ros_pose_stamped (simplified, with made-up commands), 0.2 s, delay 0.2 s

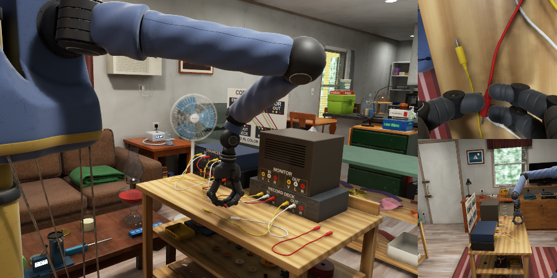R 576 -348 841, -4 2 -100, 92 -39 -5, 3, tips 0 -15 158, 15 11 160, -15 12 160. Base. Camera -414 -1041 1319, 77 61 -18, 62 -78 3
pose: {position: {x: 0.5762, y: -0.3475, z: 0.8415}, orientation: {x: -0.833, y: -0.553, z: 0.012, w: 0.022}}
gripper: {position: 0.0034}
thumb: {thumb_x: 0.0000, thumb_y: -0.0148, thumb_z: 0.1585}
index: {index_x: 0.0152, index_y: 0.0106, index_z: 0.1601}
middle: {middle_x: -0.0152, middle_y: 0.0117, middle_z: 0.1602}
base: {forward: 0.0000, left: 0.0000, turn_left: 0.000}

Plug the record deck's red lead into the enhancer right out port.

pose: {position: {x: 0.6012, y: -0.3244, z: 0.9349}, orientation: {x: -0.801, y: -0.598, z: 0.009, w: 0.011}}
gripper: {position: 0.0000}
thumb: {thumb_x: 0.0000, thumb_y: -0.0098, thumb_z: 0.1565}
index: {index_x: 0.0152, index_y: 0.0081, index_z: 0.1586}
middle: {middle_x: -0.0152, middle_y: 0.0082, middle_z: 0.1587}
